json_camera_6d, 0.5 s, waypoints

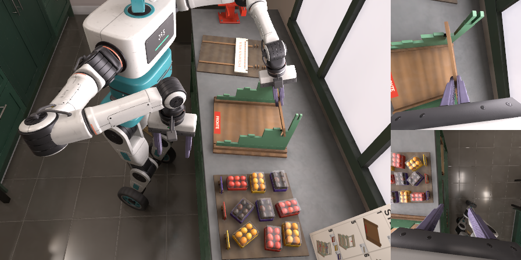R -69 67 889, -4 61 79, -99 -11 3, 76. L 342 -113 1152, 28 61 75, 96 -13 -25, 7. Base. Camera 1816, 4 -61 -79
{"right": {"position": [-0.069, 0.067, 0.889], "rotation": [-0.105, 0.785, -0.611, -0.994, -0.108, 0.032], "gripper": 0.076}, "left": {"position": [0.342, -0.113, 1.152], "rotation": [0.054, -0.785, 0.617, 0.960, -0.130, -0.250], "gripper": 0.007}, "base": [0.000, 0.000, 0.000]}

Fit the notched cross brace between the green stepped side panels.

{"right": {"position": [-0.068, 0.067, 0.889], "rotation": [-0.105, 0.785, -0.611, -0.994, -0.108, 0.032], "gripper": 0.076}, "left": {"position": [0.340, -0.112, 1.154], "rotation": [0.040, -0.786, 0.617, 0.960, -0.140, -0.241], "gripper": 0.000}, "base": [0.000, 0.000, 0.000]}
